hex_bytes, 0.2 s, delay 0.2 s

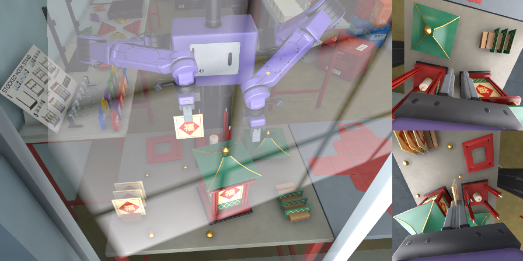R -53 668 760, 2 100 0, -7 0 100, 2. L 186 760 754, 10 99 3, 9 2 -100, 20. Base. Camera 971, -3 69 72, 100 4 0

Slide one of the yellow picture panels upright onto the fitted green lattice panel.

6CD8AD8328077EE82AFFF9609C297A7FD80A7A9CA2800800800
